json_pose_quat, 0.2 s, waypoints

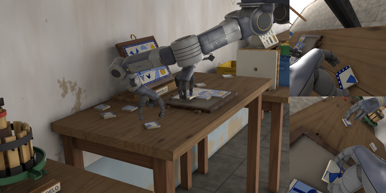R 446 67 44, 0 -1 -100, 1 100 -1, 49, tips 14 12 124, 24 76 125, 6 76 125, -10 43 56, -22 42 51. L 431 397 44, 0 -1 -100, 62 79 0, 67, tips 15 -6 124, 24 -88 125, 6 -88 125, -10 -40 66, -21 -39 59. Base. Camera -366 1534 522, 56 -78 -27, -82 -57 -5
{"right": {"position": [0.446, 0.067, 0.044], "rotation": [0.002, -0.003, -1.000, 0.003], "gripper": 0.049, "thumb": [0.014, 0.012, 0.124], "index": [0.024, 0.076, 0.125], "middle": [0.006, 0.076, 0.125], "ring": [-0.010, 0.043, 0.056], "little": [-0.022, 0.042, 0.051]}, "left": {"position": [0.431, 0.397, 0.044], "rotation": [0.002, 0.325, 0.946, -0.002], "gripper": 0.067, "thumb": [0.015, -0.006, 0.124], "index": [0.024, -0.088, 0.125], "middle": [0.006, -0.088, 0.125], "ring": [-0.010, -0.040, 0.066], "little": [-0.021, -0.039, 0.059]}, "base": [0.000, 0.000, 0.000]}

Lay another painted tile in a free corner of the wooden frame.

{"right": {"position": [0.447, 0.068, 0.043], "rotation": [0.000, 0.000, -1.000, -0.002], "gripper": 0.035, "thumb": [0.016, 0.037, 0.120], "index": [0.023, 0.064, 0.123], "middle": [0.006, 0.064, 0.122]}, "left": {"position": [0.432, 0.397, 0.044], "rotation": [0.001, 0.325, 0.946, -0.001], "middle": [0.006, -0.089, 0.125]}}
